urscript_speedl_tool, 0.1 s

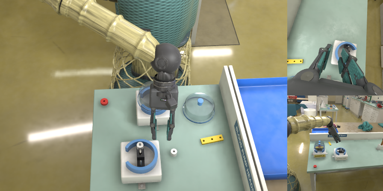R 52 891 541, -3 88 -48, -100 0 5, 31. Camera 1065, 0 80 61, 100 0 0

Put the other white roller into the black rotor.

speedl(in_tool([-0.093, -0.107, 0.107, -0.07, 0.15, 0.11]), a=5)
rq_move(183)
